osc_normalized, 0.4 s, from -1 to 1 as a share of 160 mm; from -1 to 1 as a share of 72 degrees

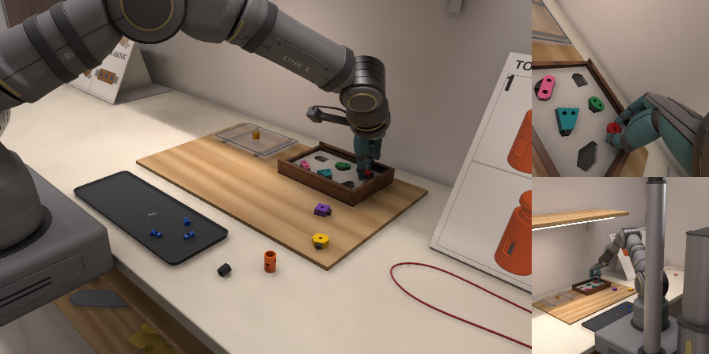R 609 -229 793, 0 0 -100, 98 22 0, 10, tips 13 24 105, 13 55 105, 5 38 53. Base. Camera -45 -607 1165, 64 61 -47, 70 -72 1

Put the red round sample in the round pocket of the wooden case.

[0.000, 0.000, 0.000, 0.000, 0.000, 0.000, 0.59, 0.001, -0.029, 0.001, 0.001, 0.028, 0.000, 0.000, 0.000, 0.000, 0.000, 0.000, 0.000]
